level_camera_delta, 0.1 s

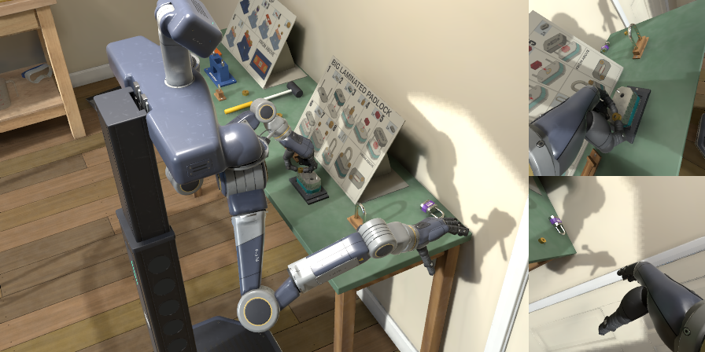R 372 1162 1080, 57 82 -5, 59 -37 71, 96, tips 15 -12 123, 21 106 124, 4 106 125, -13 107 122, -28 104 102. L 48 1293 1552, 0 100 1, -97 0 26, 6, tips 18 -32 106, 18 -62 108, 6 -44 69, -10 -42 62, -22 -40 56. Base. Camera 1346, -3 64 77, 100 5 0

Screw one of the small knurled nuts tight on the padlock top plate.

R500500500t500500500r500500500 L500500500500500500494t499491497i501510497m500500499r500500500l501500499 B500500500
